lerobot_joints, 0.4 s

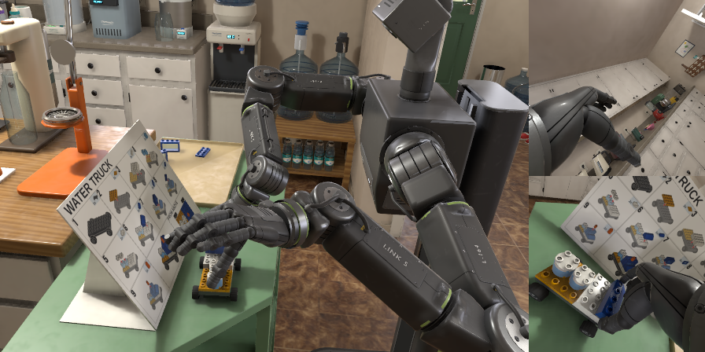R joints 96 -4 -108 99 56 -80 109, 446 129 67, 0 -1 -100, 100 3 0, 41, tips 13 3 104, 12 77 105, 5 37 60, -9 34 54, -18 33 48. L joints -35 62 55 139 1 -68 63, 420 519 337, 66 56 -50, -38 -32 -87, 81, tips 13 10 103, 18 -89 104, 3 -90 105, -11 -90 102, -24 -88 86. Torso joints 719. Base. Camera 328 950 690, 3 -88 -47, -100 -6 4
{"right_j1.pos": 95.9, "right_j2.pos": -3.7, "right_j3.pos": -108.4, "right_j4.pos": 99.2, "right_j5.pos": 56.2, "right_j6.pos": -80.3, "right_j7.pos": 109.0, "right_grip.pos": 51, "right_thumb_x.pos": 12.6, "right_thumb_y.pos": 2.7, "right_thumb_z.pos": 104.3, "right_index_x.pos": 12.5, "right_index_y.pos": 76.5, "right_index_z.pos": 105.1, "right_middle_x.pos": 5.2, "right_middle_y.pos": 36.7, "right_middle_z.pos": 60.4, "right_ring_x.pos": -8.5, "right_ring_y.pos": 33.9, "right_ring_z.pos": 53.6, "right_little_x.pos": -17.7, "right_little_y.pos": 32.7, "right_little_z.pos": 48.3, "left_j1.pos": -34.8, "left_j2.pos": 62.4, "left_j3.pos": 55.0, "left_j4.pos": 138.9, "left_j5.pos": 0.6, "left_j6.pos": -67.6, "left_j7.pos": 63.2, "left_grip.pos": 100, "left_thumb_x.pos": 12.7, "left_thumb_y.pos": 10.3, "left_thumb_z.pos": 103.3, "left_index_x.pos": 17.7, "left_index_y.pos": -89.0, "left_index_z.pos": 104.3, "left_middle_x.pos": 3.3, "left_middle_y.pos": -89.5, "left_middle_z.pos": 105.2, "left_ring_x.pos": -10.5, "left_ring_y.pos": -90.1, "left_ring_z.pos": 102.1, "left_little_x.pos": -23.7, "left_little_y.pos": -87.9, "left_little_z.pos": 85.7, "t1.pos": 718.6, "forward.pos": 0.0, "left.pos": 0.0, "turn_left.pos": 0.0}

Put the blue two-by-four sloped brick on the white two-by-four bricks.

{"right_j1.pos": 95.9, "right_j2.pos": -3.7, "right_j3.pos": -108.5, "right_j4.pos": 99.2, "right_j5.pos": 56.2, "right_j6.pos": -80.3, "right_j7.pos": 108.9, "right_grip.pos": 62, "right_thumb_x.pos": 12.7, "right_thumb_y.pos": -3.2, "right_thumb_z.pos": 104.2, "right_index_x.pos": 12.4, "right_index_y.pos": 81.5, "right_index_z.pos": 105.1, "right_middle_x.pos": 5.2, "right_middle_y.pos": 36.7, "right_middle_z.pos": 62.6, "right_ring_x.pos": -8.6, "right_ring_y.pos": 34.0, "right_ring_z.pos": 54.4, "right_little_x.pos": -18.1, "right_little_y.pos": 32.7, "right_little_z.pos": 49.1, "left_j1.pos": -34.8, "left_j2.pos": 62.4, "left_j3.pos": 55.1, "left_j4.pos": 138.9, "left_j5.pos": 0.6, "left_j6.pos": -67.7, "left_j7.pos": 63.2, "left_grip.pos": 100, "left_thumb_x.pos": 12.6, "left_thumb_y.pos": 10.3, "left_thumb_z.pos": 103.3, "left_index_x.pos": 17.8, "left_index_y.pos": -89.0, "left_index_z.pos": 104.3, "left_middle_x.pos": 3.3, "left_middle_y.pos": -89.5, "left_middle_z.pos": 105.3, "left_ring_x.pos": -10.6, "left_ring_y.pos": -90.1, "left_ring_z.pos": 102.1, "left_little_x.pos": -23.7, "left_little_y.pos": -87.8, "left_little_z.pos": 85.8, "t1.pos": 718.5, "forward.pos": 0.1, "left.pos": 0.2, "turn_left.pos": 0.0}
